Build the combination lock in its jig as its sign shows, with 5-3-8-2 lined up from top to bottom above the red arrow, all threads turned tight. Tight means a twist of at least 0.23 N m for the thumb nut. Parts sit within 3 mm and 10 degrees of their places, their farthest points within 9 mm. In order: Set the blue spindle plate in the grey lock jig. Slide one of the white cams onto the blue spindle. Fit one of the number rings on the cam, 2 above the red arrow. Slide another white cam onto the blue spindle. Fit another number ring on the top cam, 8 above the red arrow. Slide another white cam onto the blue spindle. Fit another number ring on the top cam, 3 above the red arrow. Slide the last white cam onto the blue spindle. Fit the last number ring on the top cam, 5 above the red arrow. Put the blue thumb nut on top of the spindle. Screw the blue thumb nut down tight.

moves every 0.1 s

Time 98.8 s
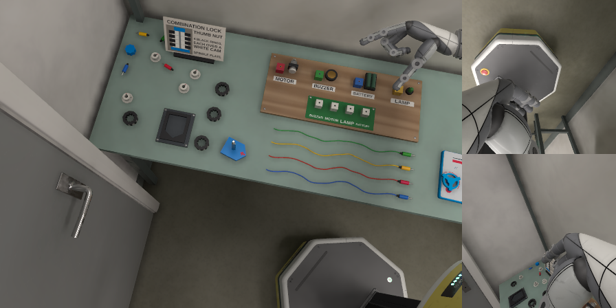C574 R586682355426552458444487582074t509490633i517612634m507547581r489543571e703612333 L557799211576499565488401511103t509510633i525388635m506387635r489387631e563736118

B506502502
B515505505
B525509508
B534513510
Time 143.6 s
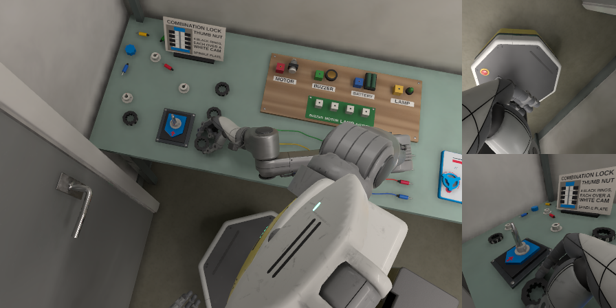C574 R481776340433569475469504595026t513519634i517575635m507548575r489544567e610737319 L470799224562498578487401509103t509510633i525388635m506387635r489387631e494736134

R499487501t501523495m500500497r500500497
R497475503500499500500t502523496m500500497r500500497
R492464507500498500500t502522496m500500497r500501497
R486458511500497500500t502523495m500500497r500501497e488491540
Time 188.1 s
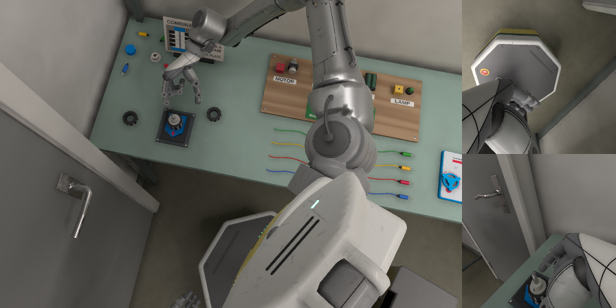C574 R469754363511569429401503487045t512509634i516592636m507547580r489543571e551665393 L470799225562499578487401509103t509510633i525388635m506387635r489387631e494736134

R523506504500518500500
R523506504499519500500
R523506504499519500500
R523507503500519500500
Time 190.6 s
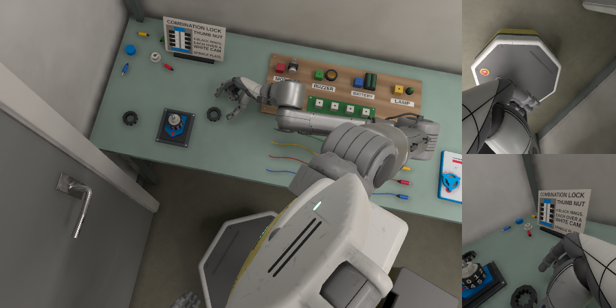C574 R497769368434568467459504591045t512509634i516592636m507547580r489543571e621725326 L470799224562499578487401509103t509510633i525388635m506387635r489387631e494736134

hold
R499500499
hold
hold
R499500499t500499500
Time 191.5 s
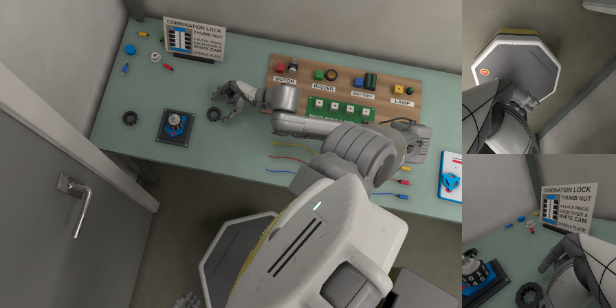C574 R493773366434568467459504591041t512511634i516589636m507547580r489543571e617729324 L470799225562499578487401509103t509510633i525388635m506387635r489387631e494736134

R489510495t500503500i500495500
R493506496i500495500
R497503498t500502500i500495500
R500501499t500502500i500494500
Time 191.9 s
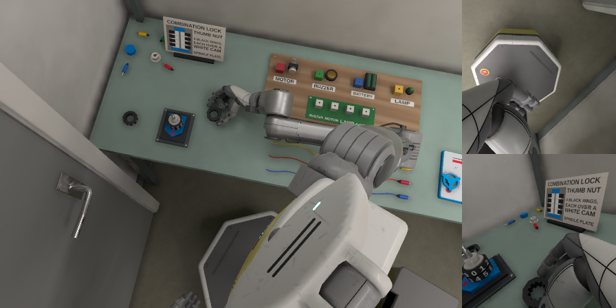C574 R490776365434568467459504591035t513514634i516583636m507547580r489543571e614733322 L470799224562499578487401509103t509510633i525388635m506387635r489387631e494736134

Rt500502500i500494500
Rt500503500i500494500
Rt501503500i500494500
Rt501504500i500494500
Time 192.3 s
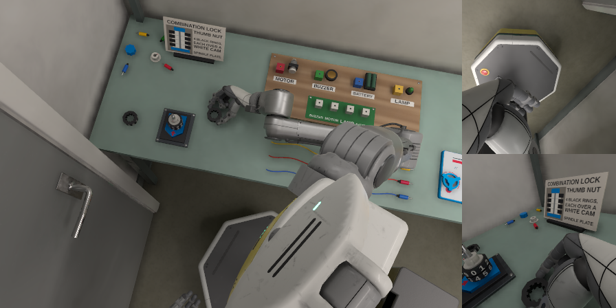C574 R490776365434568467459504591029t513516634i516576636m507547580r489543571e614733322 L470799224562499578487401509103t509510633i525388635m506387635r489387631e494736134

Ri500495499
Rt501512499i502488497m500500498r500500498
Rt502521496i503481494m500500496r500500497
Rt502523496i503480494r500500497
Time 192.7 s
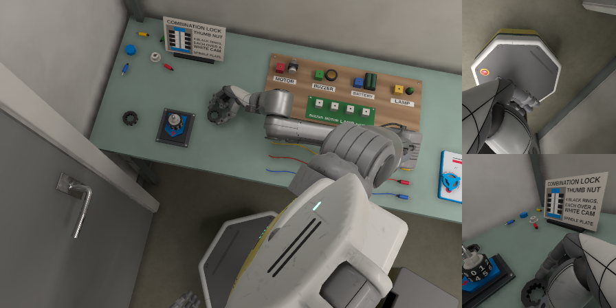C574 R490776365434568467459504591027t513517634i517574635m507547578r489543569e614733322 L470799224562498578487401509103t509510633i525388635m506387635r489387631e494736134

Rt502524495i503478493m500500497r500500497
Rt502524495m500500497r500500497
Rt502523495m500500497r500500497
R501500500t502523496m500500497r500500497
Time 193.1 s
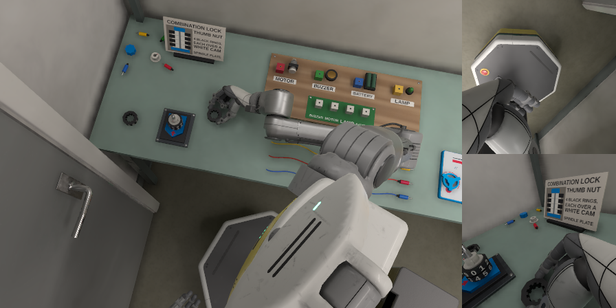C574 R490776365434568467459504591026t513518634i517574635m507547573r489544566e614733322 L470799224562498578487401509103t509510633i525388635m506387635r489387631e494736134

Rt502523496m500500497r500501497
Rt502523496m500500497r500501497
Rt502524495m500500497
Rt502524495m500501498r500501498
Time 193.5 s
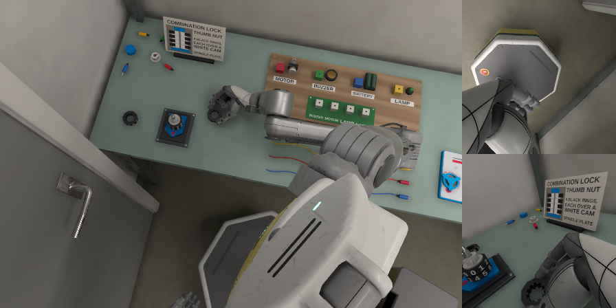C574 R490776365434568467459504591026t513518634i517574635m507547570r489545562e614732322 L470799224562498578487401509103t509510633i525388635m506387635r489387631e494736134

R499493499t502524496
R497481499t502523496m500502499r500501499
R489471497500501500500t502523496r499501499
R476467493t502524495
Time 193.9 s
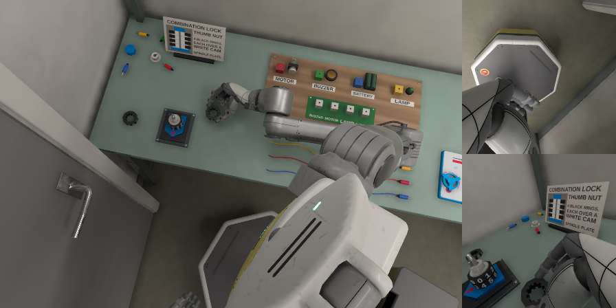C574 R488770364434568468460505591027t513518634i517574635m507549568r489546560e613732323 L471799225562499578487401509103t509510633i525388635m506387635r489387631e494736134

R466466490500502500500t502524495
R461468489t502523496
R460470489499501500500t502523496e461518514
R461473489499501500500t503523496e458516515
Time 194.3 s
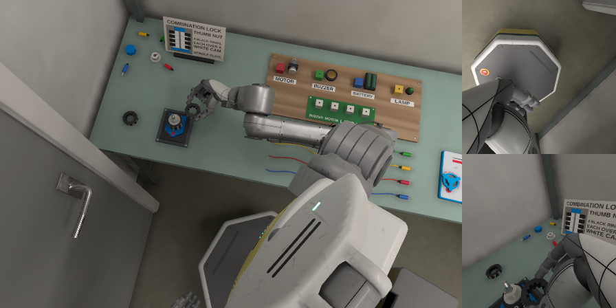C574 R472756360434568469462505592028t513518634i517574635m507549568r488546560e599740327 L470799224562498578487401509103t509510633i525388635m506387635r489387631e494736134

R466481490499502500500t503524495e461514509
R473493492t503524496
R483500495t503523496
R493501497t503523496
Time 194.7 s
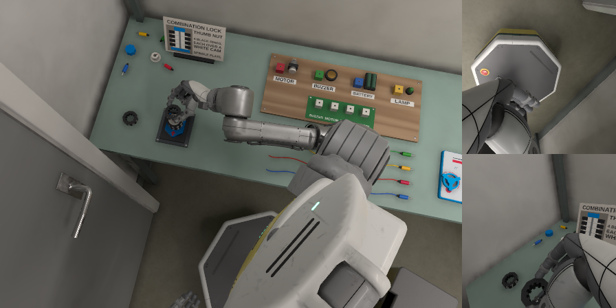C574 R460752356433568469464506593028t513518634i517574635m507549568r488546560e585745329 L470799224562498578487401509103t509510633i525388635m506387635r489387631e494736134

Rt503523496
Rt503524496
Rt503524496
Rt503524496
R501501500t503523495
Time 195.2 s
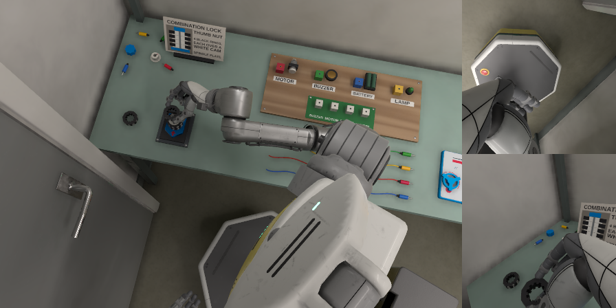C574 R460752356433568469464506593027t513518634i517574635m507549568r488546560e585745329 L470799224562498578487401509103t509510633i525388635m506387635r489387631e494736134

R501507500500500499500
R501514500
R501515500
R501513499
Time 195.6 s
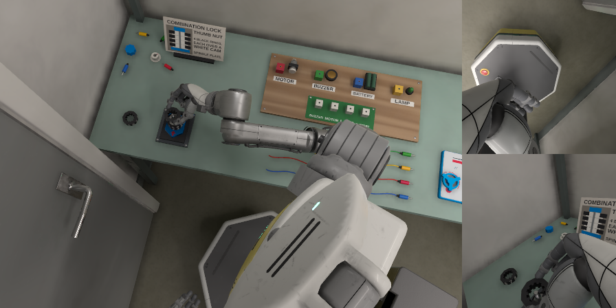C574 R460757356434568469464506593027t513518634i517574635m507549568r488546560e585746327 L470799224562498578487401509103t509510633i525388635m506387635r489387631e494736134

R501507499
R501502500
hold
R501499500
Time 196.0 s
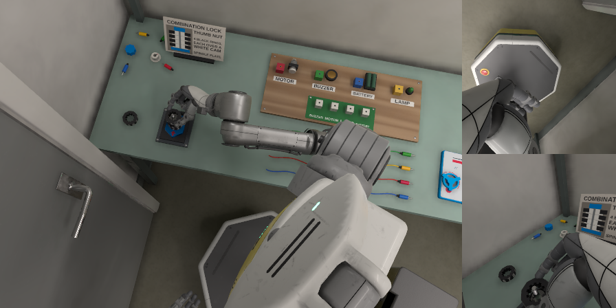C574 R460759356434568469464506593027t513518634i517574635m507549568r488546560e586746326 L470799224562498578487401509103t509510633i525388635m506387635r489387631e494736134

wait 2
R501500500
R501503500
R501504499
R501505499
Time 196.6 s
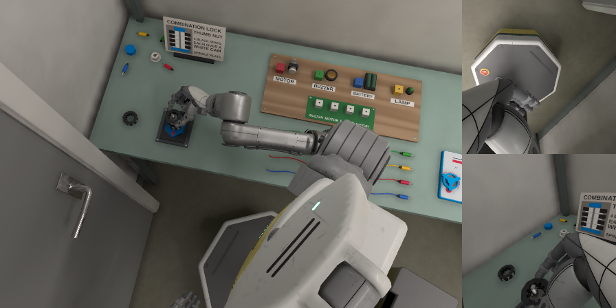C574 R460760356434568469464506593027t513518634i517574635m507549568r488546560e586746325 L470799224562498578487401509103t509510633i525388635m506387635r489387631e494736134

R501505500
R501505500
R501504500
R501505499
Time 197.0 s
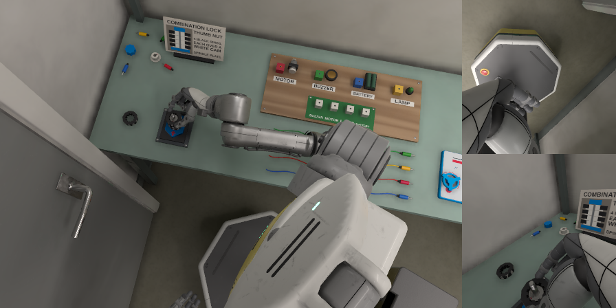C574 R460763356434568469464506593027t513518634i517574635m507549568r488546560e586747324 L470799224562498578487401509103t509510633i525388635m506387635r489387631e494736134

R501504499
hold
Ri502479494
hold
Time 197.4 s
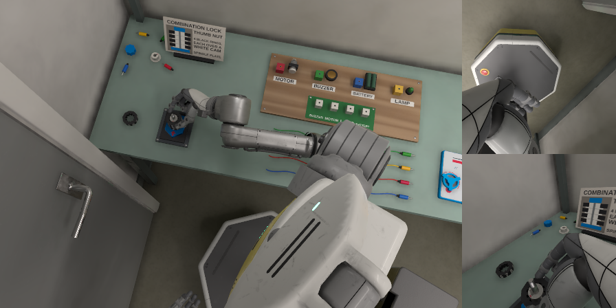C574 R460764356434568469464506593027t513518634i517574635m507549568r488546560e586747323 L470799224562498578487401509103t509510633i525388635m506387635r489387631e494736134

hold
R501500500500500499500t502512499i501489498
Rt500499500i501500500
R500499500501500499500
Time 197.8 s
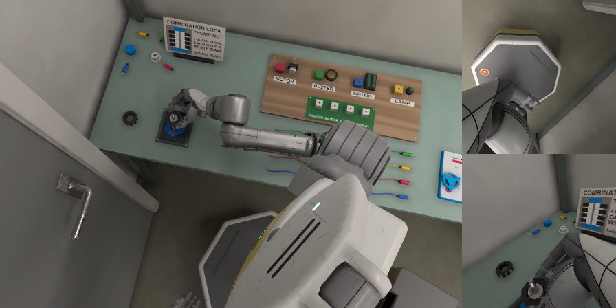C574 R460764356434569469464507593029t513517634i517575636m507549568r488546560e586747324 L470799224562498578487401509103t509510633i525388635m506387635r489387631e494736134

R500499500501500499500i500501500
R500499500501500498500t500500499
R501498500t500499500i500501500
R506493502t499496500i500505500m500500501r500500501
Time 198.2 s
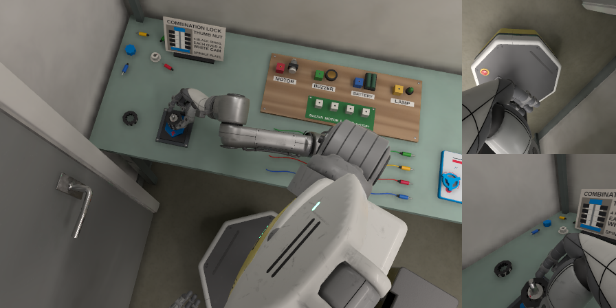C574 R460764356436571470464506593031t513515634i517576636m507549568r488546560e585747324 L470799224562498578487401509103t509510633i525388635m506387635r489387631e494736134

R511488504500502500500t499493500i500512499m500499505r500498505
R516482507500510499500t499496500m500499506r501497507e503501494
R517479511501518498500t500499500i499506500m500500506r501498507e492508482
R509482518501524497500t500502500m500500506r500499506e474515477
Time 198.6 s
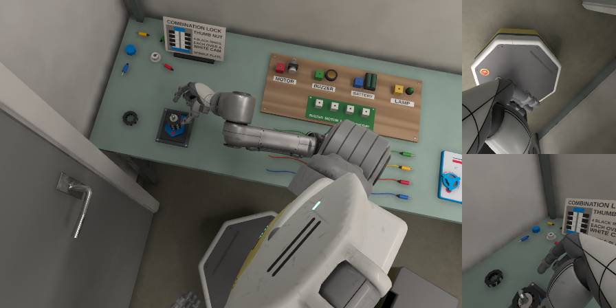C574 R465757360434572480477506597042t512510634i517588635m507548574r489543567e586747322 L470799225562499578487401509103t509510633i525388635m506387635r489387631e494736134

R498488524501527496500t500503500m499499505r500500504
R488495530501528496500t500503500m499499504
R481499533500528496500e437510495
R478500534500529496500m500500501e440502513
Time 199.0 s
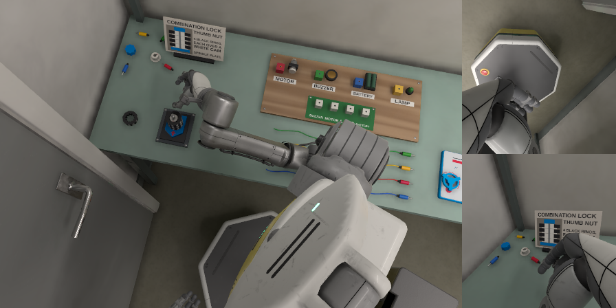C574 R461755373435576506516506598038t512513634i516588636m506547580r489543571e564753316 L470799224562498578487401509103t509510633i525388635m506387635r489387631e494736134

R478499535500529496500e441495521
R479499535499529496500e442490527
R479499535499529496500e440486524
R478499536499529496500e436483518
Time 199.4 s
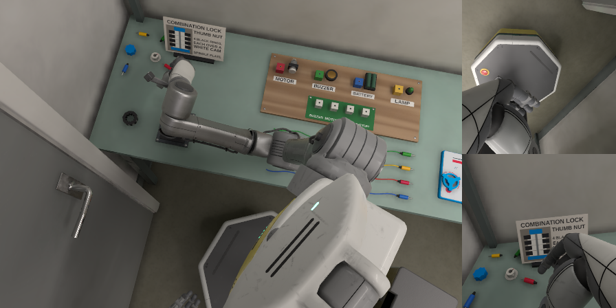C574 R452755389447579530556505583038t513514634i516588636m506547580r489543571e540750325 L470799224562498578487401509103t509510633i525388635m506387635r489387631e494736134

R478500535498529497500e434478513
R480505532498529497500e437475512
R483511529498528497500
R487517524497527498500
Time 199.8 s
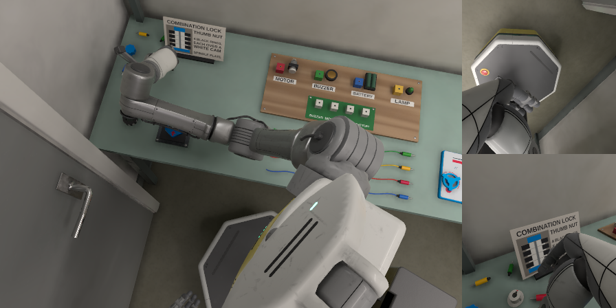C574 R444758404467582546585504553038t513514634i516588636m506547580r489543571e514740330 L470799224562498578487401509103t509510633i525388635m506387635r489387631e494736134

R490521519497526498500
R494521511498520498500
R497516506498513499500
R500508502499506500500
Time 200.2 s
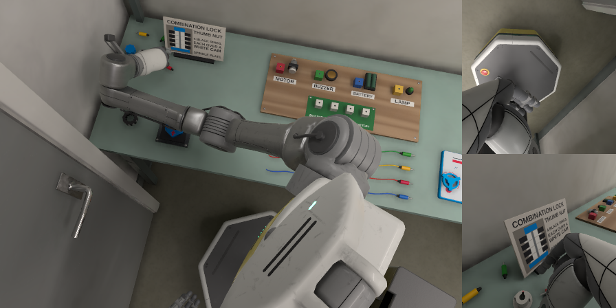C574 R441767410485585551597503525038t513514634i516588636m506547580r489543571e497729332 L470799224562498578487401509103t509510633i525388635m506387635r489387631e494736134

R501501501500502501500
R502500500
hold
hold
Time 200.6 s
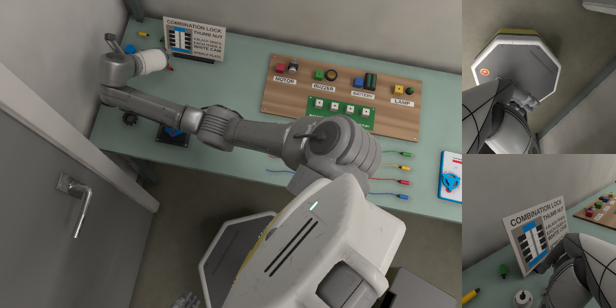C574 R441767410485585551597504523038t513514634i516588636m506547580r489543571e497728332 L470799224562498578487401509103t509510633i525388635m506387635r489387631e494736134

R501499500
R501502502t500501500i500497500
R500509506t500503500i500495500
R498514509i500495500
R498516511i500495500
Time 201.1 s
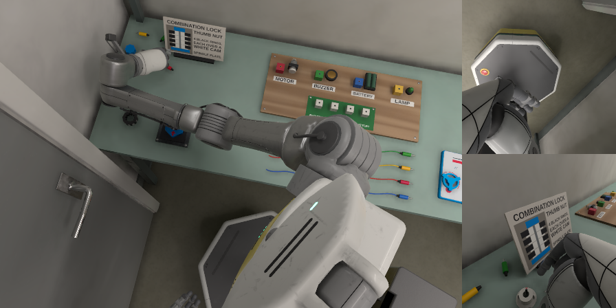C574 R441771412485585551597503523033t513516634i516584636m506547580r489543571e495726333 L470799224562498578487401509103t509510633i525388635m506387635r489387631e494736134

R499514510499499500500t500502501i500494500
R499510507t500502500i500494499
R500505503t501503500i500494500
Rt501504500i500495500
